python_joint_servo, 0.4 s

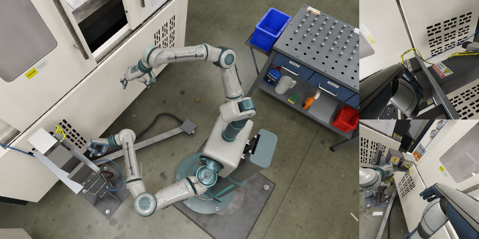R joints 151 19 59 74 -24 -82 41, 544 -7 1162, -2 -4 -100, 88 47 -3, 93, tips 15 -10 122, 21 103 119, 4 105 123, -13 105 119, -28 101 98. L joints 94 56 85 106 -15 107 162, 634 346 932, 18 91 -38, -98 19 0, 0, tips 21 -45 80, 18 -50 119, 6 -37 89, -9 -31 78, -20 -32 71. Torso joints 672. Camera 126 462 2066, 15 -40 -90, -90 -44 4
right.servo_j([2.628, 0.335, 1.031, 1.298, -0.412, -1.431, 0.718])
right.gripper.move(0.093)
right.move_thumb(0.015, -0.010, 0.122)
right.move_index(0.021, 0.103, 0.119)
right.move_middle(0.004, 0.105, 0.123)
right.move_ring(-0.013, 0.105, 0.119)
right.move_little(-0.028, 0.101, 0.098)
left.servo_j([1.633, 0.983, 1.478, 1.842, -0.267, 1.863, 2.833])
left.gripper.move(0.000)
left.move_thumb(0.021, -0.045, 0.080)
left.move_index(0.018, -0.050, 0.119)
left.move_middle(0.006, -0.037, 0.089)
left.move_ring(-0.009, -0.031, 0.078)
left.move_little(-0.020, -0.032, 0.071)
torso.move(0.672)

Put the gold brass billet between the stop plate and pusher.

right.servo_j([2.617, 0.324, 1.039, 1.244, -0.285, -1.692, 0.594])
left.move_thumb(0.022, -0.045, 0.080)
left.move_middle(0.006, -0.036, 0.087)
left.move_ring(-0.008, -0.031, 0.078)
left.move_little(-0.019, -0.032, 0.071)
